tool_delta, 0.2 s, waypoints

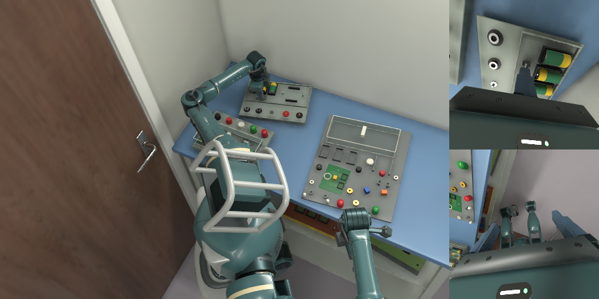R 164 1374 502, 0 100 0, 15 0 -99, 110. L -84 1573 1264, 0 100 0, 25 0 97, 0. Base. Camera 2477, -13 84 53, 99 15 0

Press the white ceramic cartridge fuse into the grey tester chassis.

R501498500500500500500 L500500513500499501501 B500500500
